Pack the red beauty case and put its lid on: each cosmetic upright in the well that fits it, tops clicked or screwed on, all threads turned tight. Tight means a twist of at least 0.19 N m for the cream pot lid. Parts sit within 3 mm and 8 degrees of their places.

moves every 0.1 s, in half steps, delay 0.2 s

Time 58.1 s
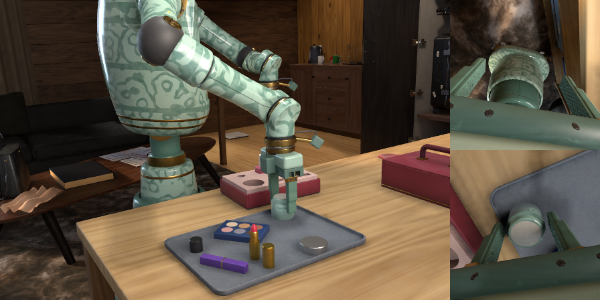C514 R524589486500600499538499408052e466495467 L531569608500600500503500400110e516513679

R500498500500500500490
R499478501500500500490
R497454503
R493438514
R485436529501500501500
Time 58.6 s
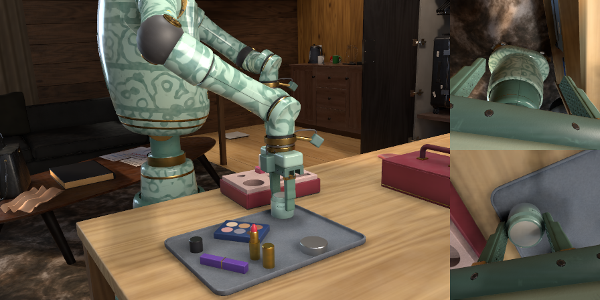C514 R524587486501600500538499408051e466493466 L531569608500600500503500400110e516513679

R474452552
R464472571
R460486581
R458492582500498500500
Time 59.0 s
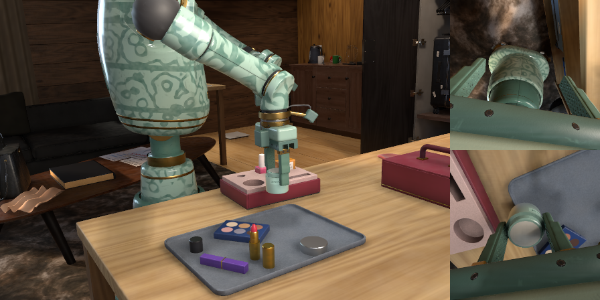C514 R521574492500600500538500408051e466482463 L531569608500600500503500400110e516513679

R463496576
R469500565
R482512537
R493524514
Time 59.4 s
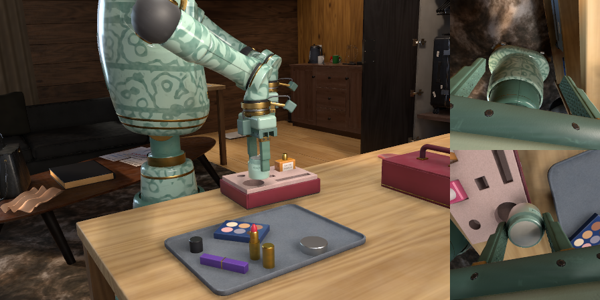C514 R512571509500600499539499408051e466485464 L531569608500600500503500400110e516513679

R499518501
hold
R500502500
hold
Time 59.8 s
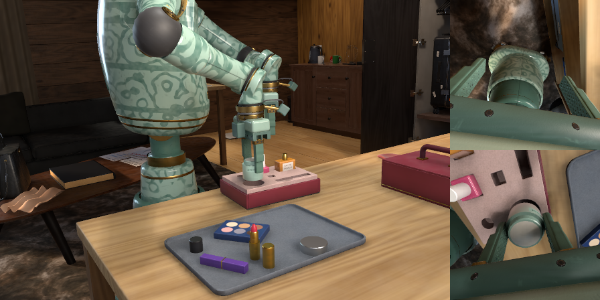C514 R509574514500600500539500408051e465490466 L531569608500600500503500400110e516513679

hold
R500506500
R499510501
R499512501501498501500
